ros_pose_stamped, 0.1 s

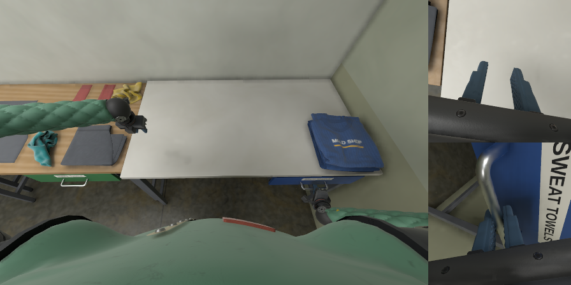R 421 -572 706, 79 -26 -55, 58 1 82, 12. L 611 352 1002, 26 0 -97, 0 -100 0, 33. Base. Head 0 58. Camera 127 0 1675, 53 0 -85, 0 -100 0
right_pose: {position: {x: 0.4212, y: -0.5721, z: 0.7058}, orientation: {x: 0.662, y: 0.583, z: 0.239, w: 0.407}}
right_gripper: {position: 0.0117}
left_pose: {position: {x: 0.6105, y: 0.3521, z: 1.0024}, orientation: {x: -0.991, y: 0.001, z: -0.130, w: 0.000}}
left_gripper: {position: 0.0330}
base: {forward: 0.0000, left: 0.0000, turn_left: 0.000}
head: {pan: 0.001, tilt: 1.013}

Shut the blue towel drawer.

right_pose: {position: {x: 0.4260, y: -0.5732, z: 0.7046}, orientation: {x: 0.664, y: 0.580, z: 0.241, w: 0.405}}
right_gripper: {position: 0.0001}
left_pose: {position: {x: 0.6105, y: 0.3520, z: 1.0025}, orientation: {x: -0.991, y: 0.001, z: -0.130, w: 0.001}}
base: {forward: 0.0001, left: 0.0000, turn_left: -0.001}
head: {pan: 0.002, tilt: 1.013}
